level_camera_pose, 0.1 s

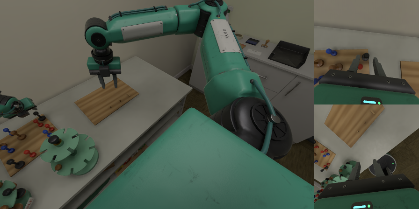R -204 376 413, -11 99 -1, 97 11 20, 39. L -691 561 410, -38 82 43, 75 -1 66, 40. Base. Camera 681, 0 78 63, 100 0 0
R449594353489599499597511520039 L327640353462582543575499566040 B500500500

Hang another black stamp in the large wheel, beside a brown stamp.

L326644354
